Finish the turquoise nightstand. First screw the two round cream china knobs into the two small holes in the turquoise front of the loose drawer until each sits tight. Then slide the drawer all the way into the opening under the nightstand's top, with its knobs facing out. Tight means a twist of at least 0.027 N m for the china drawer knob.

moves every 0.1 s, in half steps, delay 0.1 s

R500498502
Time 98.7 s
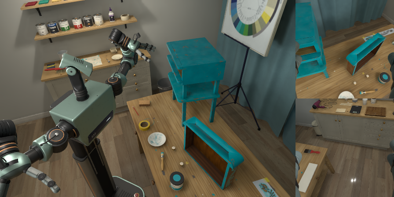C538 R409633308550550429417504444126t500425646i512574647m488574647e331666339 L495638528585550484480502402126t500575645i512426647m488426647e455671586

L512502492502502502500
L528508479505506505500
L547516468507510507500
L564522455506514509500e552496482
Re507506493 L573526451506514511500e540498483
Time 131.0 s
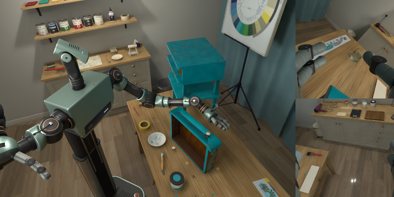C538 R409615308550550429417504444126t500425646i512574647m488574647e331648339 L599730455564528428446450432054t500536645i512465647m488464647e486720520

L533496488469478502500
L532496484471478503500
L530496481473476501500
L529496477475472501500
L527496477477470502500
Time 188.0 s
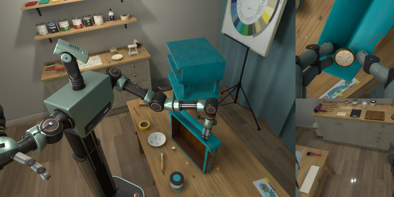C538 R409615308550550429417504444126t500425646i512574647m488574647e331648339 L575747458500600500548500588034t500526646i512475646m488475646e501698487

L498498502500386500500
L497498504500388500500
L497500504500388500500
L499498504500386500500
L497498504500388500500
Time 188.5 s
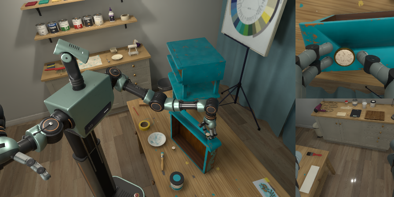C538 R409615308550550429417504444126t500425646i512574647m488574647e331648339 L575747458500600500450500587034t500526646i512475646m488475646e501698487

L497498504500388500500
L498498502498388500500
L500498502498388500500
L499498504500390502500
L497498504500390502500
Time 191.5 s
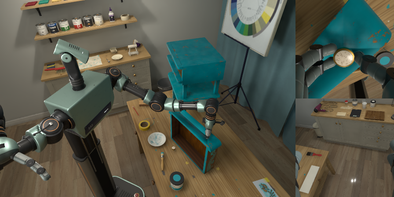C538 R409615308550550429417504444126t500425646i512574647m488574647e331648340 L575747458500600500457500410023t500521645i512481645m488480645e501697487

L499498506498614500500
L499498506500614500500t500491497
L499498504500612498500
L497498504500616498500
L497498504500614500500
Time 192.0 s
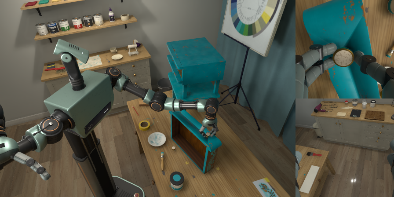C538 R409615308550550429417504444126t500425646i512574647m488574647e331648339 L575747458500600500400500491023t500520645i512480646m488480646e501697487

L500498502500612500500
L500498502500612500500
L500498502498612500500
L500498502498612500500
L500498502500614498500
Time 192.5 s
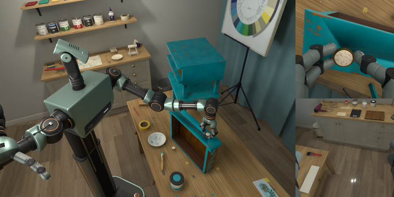C538 R409615308550550429417504444126t500425646i512574647m488574647e331648339 L574747458500600500440500580023t500520645i512481646m488480646e501697487

L500498502500614498500
L500498500500614500500
L500498500500612500500
L498498500500612500500
L498498500500612500500
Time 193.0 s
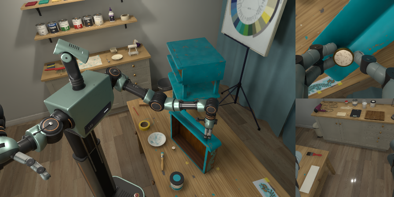C538 R409615308550550429417504444126t500425646i512574647m488574647e331648339 L575747458500600500539500592023t500520645i512481646m488480646e501697487

L498498500500614500500
L496498501498612500500
L496498501498616500500
L496498501500608498500
L498498502500568498500
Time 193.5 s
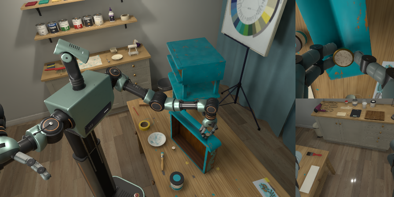C538 R409615308550550429417504444126t500425646i512574647m488574647e331648339 L575747458500600499599500514023t500520645i512481646m488480646e501697487

L495498503500526500500
hold
hold
L497498504500496500500t500493498i500503499m500505499
L497498504500492500500t500498500i500501500m500502500
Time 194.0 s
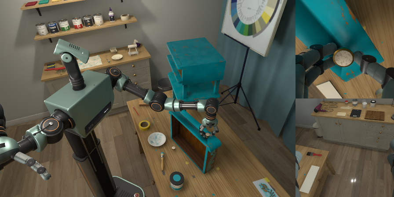C538 R409615308550550429417504444126t500425646i512574647m488574647e331648339 L575747458500600500599500483023t500520645i512481646m488480646e501698487

L497498504500486500500t500501500i500499500m500499500
L495498503500476500500t500502500i500498500m500498500
L496498501500444500500t500503500i500496500m500496500
L498498502500410500500i500497500m500497500
L499498504500394500500t500501499
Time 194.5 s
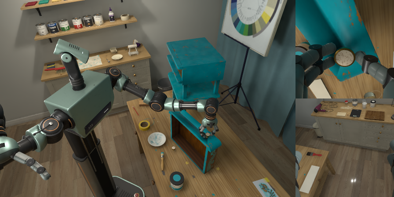C538 R409615308550550429417504444126t500425646i512574647m488574647e331648339 L574747458500600500600500507028t500524645i512479646m488478646e501698487

L499498504500388500500t500500499
L499498504500388500500t500501500i500499500
L497498504498386500500i500498501m500499501
L497498504498386500500
L497498504500386502500t500501500m500499500
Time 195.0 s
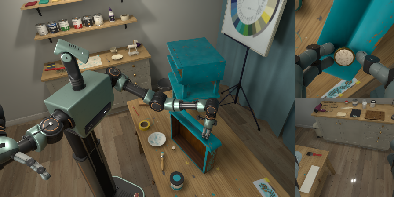C538 R409615308550550429417504444126t500425646i512574647m488574647e331648339 L575747458500600500549500587032t500525645i512476646m488476646e501698487

L500496502500388502500
L498498502500390500500
L498500502500388500500
L497498504500388500500
L499496504500388500500
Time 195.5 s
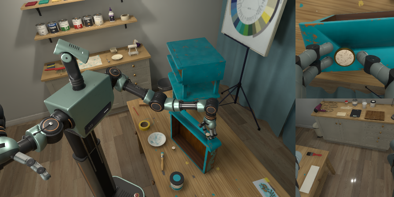C538 R409615308550550429417504444126t500425646i512574647m488574647e331648339 L575747458500600500450500587034t500526645i512475647m488475646e501697487

L497498504500390500500
L497498504500390500500
L497500504500390500500
L500498502498388500500
L500498502498386500500
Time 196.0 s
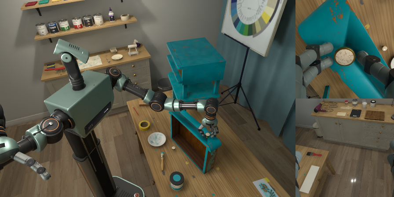C538 R409615308550550429417504444126t500425646i512574647m488574647e331648339 L575747458500600500400500504034t500526645i512475647m488475646e501697487

L497498504500388500500
L497498504500386502500
L497498504500386500500
L499498504500388500500
L498500502500388500500
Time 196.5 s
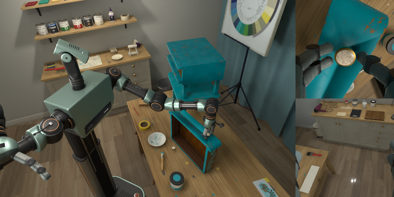C538 R409615308550550429417504444126t500425646i512574647m488574647e331648339 L575747458500600500445500416034t500526645i512475647m488475646e501697487

L498498502500390500500
L498498502500388500500
L497498504500390500500
L497498504498386500500
L497498504498396500500
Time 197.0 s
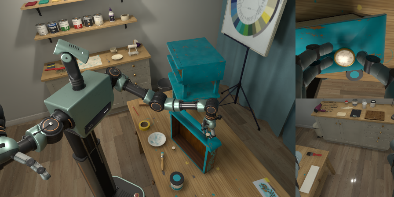C538 R409615308550550429417504444126t500425646i512574647m488574647e331648339 L575747458500600500543500410034t500526645i512475647m488475646e501697487

L499498504500432500500
L500498502500474500500
L498498502
hold
hold
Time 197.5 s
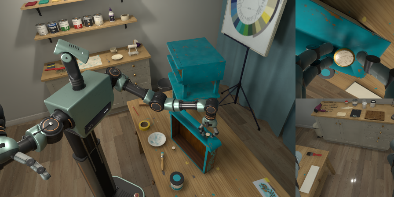C538 R409615308550550429417504444126t500425646i512574647m488574647e331648339 L575747458500600500581500442034t500526645i512475647m488475646e501698487

L499498504500504500500t500497500i500504500m500503500
L499498504500516500500t500496500i500505500m500504500
L497498504500552500500i500505500m500504500
L497498504500590500500t500496500m500504500
L497498504500610500500t500498500m500501500
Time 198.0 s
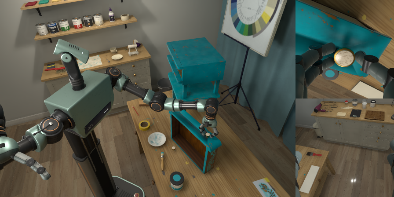C538 R409615308550550429417504444126t500425646i512574647m488574647e331648339 L575747458500600500570500429027t500523645i512479647m488478646e501698487

L497498504500612500500t500494498i500504498m500503499
L497498504500614500500t500491497i500506498m500505498
L497498504500612500500t500491497i500506498
L497498504500612500500t500490497i500507498m500507498
L497498506498614498500
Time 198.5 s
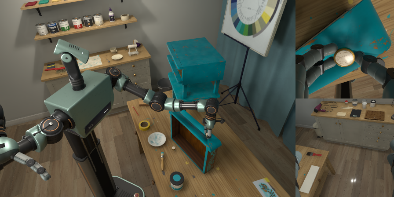C538 R409615308550550429417504444126t500425646i512574647m488574647e331648339 L575747458500600500477500403023t500522645i512482646m488480646e501697487

L497498506498614498500
L499498506500612500500t500490497
L499498504500614500500
L499498504500612500500
L499498504500614498500
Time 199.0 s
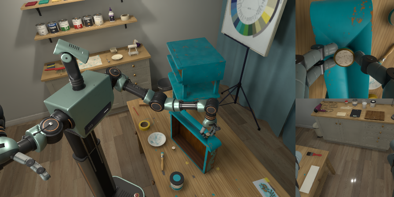C538 R409615308550550429417504444126t500425646i512574647m488574647e331648339 L575747458500600500405500470023t500521645i512482646m488481646e501697487

L499498504500616498500
L497498504500616500500
L499498504500614500500
L499498504500612500500
L499498504498614500500
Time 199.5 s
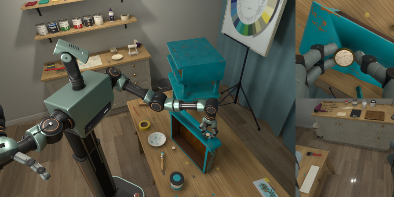C538 R409615308550550429417504444126t500425646i512574647m488574647e331648339 L574747458500600500425500567023t500521645i512482646m488481646e501697487

L500498502498614500500
L500498502500612498500
L498498502500612498500
L498498502500612500500
L500498502500612500500
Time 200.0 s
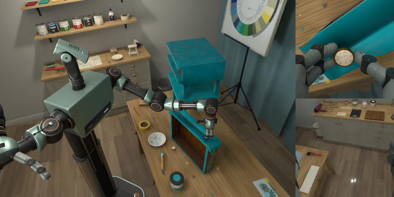C538 R409615308550550429417504444126t500425646i512574647m488574647e331648339 L574747458500600500519500598023t500521645i512482646m488481646e501698487

L500498502500614500500
L498498502500616500500
L498498502500616500500
L498498502498612500500
L498498502498606500500
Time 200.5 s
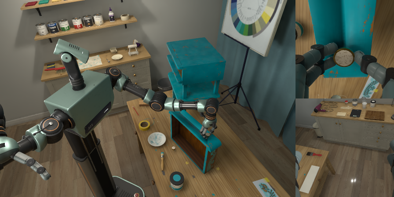C538 R409615308550550429417504444126t500425646i512574647m488574647e331648339 L575747458500600500594500534023t500521645i512482646m488481646e501697487

L497498504500568498500
hold
L496498501500504500500
hold
Lt500493498i500505499m500505499
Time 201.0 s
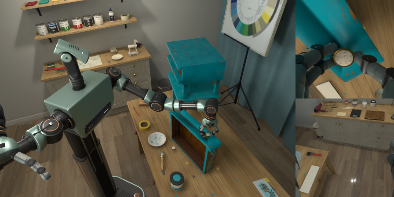C538 R409615308550550429417504444126t500425646i512574647m488574647e331648339 L575747458500600500599500484023t500521645i512482646m488481646e501698487

L497498504500496500500t500498500i500502500m500502500
L497496504500492500500t500501500i500499500m500499500
L497498504500488500500t500502500i500498500m500498500
L498498502500478500500t500503500i500496500m500497500
L498498502500444500500m500497500
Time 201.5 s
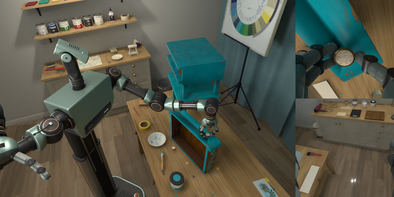C538 R409615308550550429417504444126t500425646i512574647m488574647e331648339 L575747458500600500600500491027t500524645i512480646m488479646e501697487

L497498504500410500500
L497498504500392500500t500501500i500497500m500498500
L499498504500388500500t500501500m500498500
L499498504498388500500t500501500i500498500
L497498504498386500500
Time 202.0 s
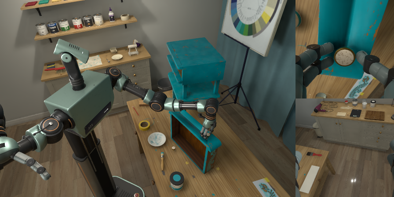C538 R409615308550550429417504444126t500425646i512574647m488574647e331648339 L575747458500600500572500569033t500526646i512476646m488476646e501697487

L497500504500388502500i500499500
L498498502500388502500
L500498502500388500500
L497498504500386500500
L497498504500388500500
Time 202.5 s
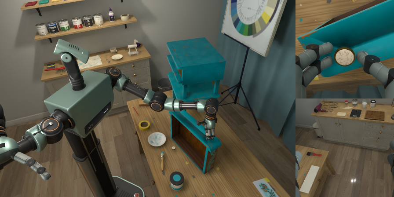C538 R409615308550550429417504444126t500425646i512574647m488574647e331648339 L575747458500600500478500598034t500526646i512475647m488475646e501697487

L497498504500390500500
L498498502500388500500
L498498502498386500500
L499498504498388500500
L499498506500386502500
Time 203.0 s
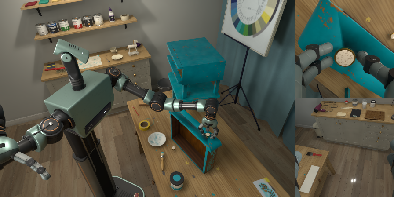C538 R409615308550550429417504444126t500425646i512574647m488574647e331648339 L575747458500600500406500533034t500526646i512475647m488475646e501698487

L499498504500388502500
L498498502500388500500
L498498502500388500500
L498498502500386500500
L497498504500388500500
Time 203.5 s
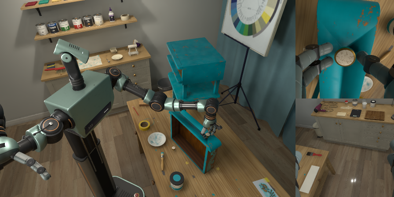C538 R409615308550550429417504444126t500425646i512574647m488574647e331648339 L575747458500600500423500437034t500526646i512475647m488475646e501697487

L497498504500388500500
L497498504500388500500
L499498504500388500500
L497498504500386500500
L498498502500386500500
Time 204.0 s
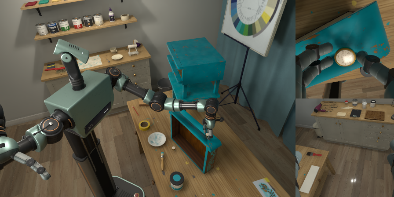C538 R409615308550550429417504444126t500425646i512574647m488574647e331648339 L575747458500600500513500401034t500526646i512475647m488475646e501697487

L498500502500388500500
L500498502500394500500
L497498504500432500500
L497498504498474500500
hold
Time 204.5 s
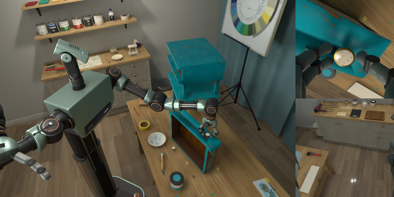C538 R409615308550550429417504444126t500425646i512574647m488574647e331648339 L575747458500600500581500441034t500526646i512475647m488475646e501697487

hold
L500498502500502500500
hold
L498498502500504500500t500495500i500505500m500504500
L497498504500506500500
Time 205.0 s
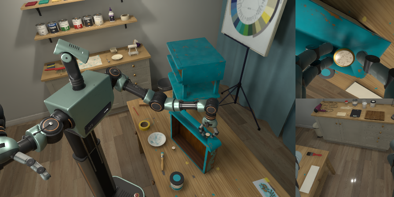C538 R409615308550550429417504444126t500425646i512574647m488574647e331648339 L575747458500600500581500441034t500526646i512475647m488475646e501697487

L497498504500532500500t500495500i500505500m500504500
L497498504500572500500t500499500i500501500m500499500
L497498504500602500500t500496498i500502499m500501499
L497498504500612500500t500492497i500504499m500505499
L497498504500612500500t500489496i500506498m500507498
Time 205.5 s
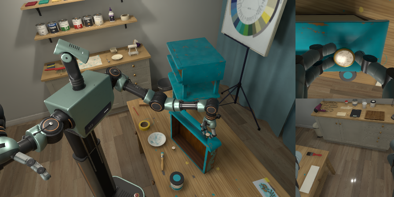C538 R409615308550550429417504444126t500425646i512574647m488574647e331648339 L575747458500600500537500407025t500522645i512480646m488479646e501697487

L497498506500612498500
L497498506498614498500t500489496i500506498m500506498
L497498506498614500500t500490497
L499496506500614500500
L499496506500616498500t500490497m500506499
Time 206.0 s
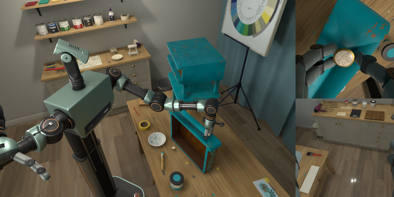C538 R409615308550550429417504444126t500425646i512574647m488574647e331648339 L575747458500600500439499420023t500521645i512481646m488480645e501698487

L499498506500614498500
L497498504500612500500
L499496504500614500500
L499498504500614500500
L499498504500616500500
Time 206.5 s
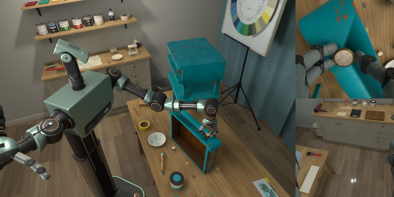C538 R409615308550550429417504444126t500425646i512574647m488574647e331648339 L575747458500600500401500511023t500520645i512481646m488480646e501698487

L499498504500614500500
L498498502498614500500
L500498502498612500500
L500498502500612498500
L500496502500614498500
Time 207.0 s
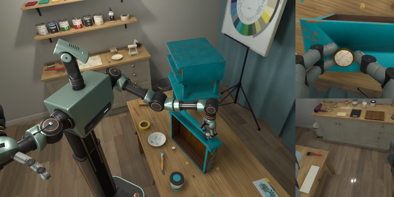C538 R409615308550550429417504444126t500425646i512574647m488574647e331648339 L575747458500600500459500591023t500521645i512481646m488480646e501697487

L498498500500612500500
L500498502500612500500
L500496502500614500500
L498496502500614500500
L498498502498614500500
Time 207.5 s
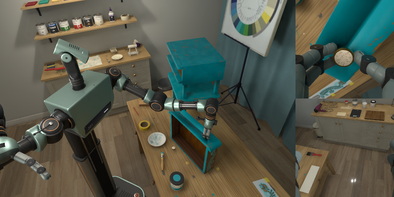C538 R409615308550550429417504444126t500425646i512574647m488574647e331648339 L575747458500600500557500582023t500520645i512481646m488480646e501697487

L498498502498614500500
L496498501500612498500
L496496501500614498500
L496498501500590500500
L497498504500544500500
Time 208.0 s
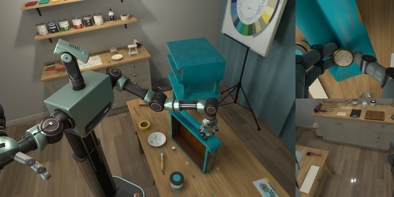C538 R409615308550550429417504444126t500425646i512574647m488574647e331648339 L575747458500600500600500495023t500520645i512481646m488480646e501698487

L497496504500512500500
hold
hold
L495498503500496500500t500495499i500503500m500504499
L495498503500492500500t500500499i500501500m500501500
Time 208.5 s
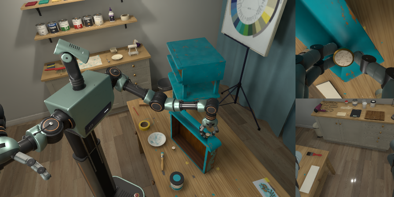C538 R409615308550550429417504444126t500425646i512574647m488574647e331648339 L575747458500600500599500484023t500521645i512481646m488480646e501697487

L495498503500488500500t500501500i500498500m500498500
L498498502500478500500t500502500i500497500m500497500
L498498502500444500500t500503500i500496500m500496500
L497498504500408500500
L497498504500390500500
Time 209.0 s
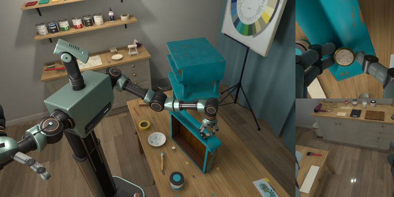C538 R409615308550550429417504444126t500425646i512574647m488574647e331648339 L575747458500600500599500516030t500525645i512478646m488477646e501697487

L499498504500390500500i500498500m500499500
L499498504500388500500t500501500m500499500
L497498504500386500500i500498500
L498498502498386500500m500499500
L498498502498388500500
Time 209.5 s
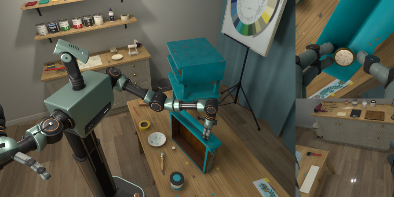C538 R409615308550550429417504444126t500425646i512574647m488574647e331648339 L575747458500600500539500592034t500526645i512475646m488475646e501698487

L499498504500388502500
L499498504500388502500
L497498504500390500500
L497498504500386500500
L498498502500388500500
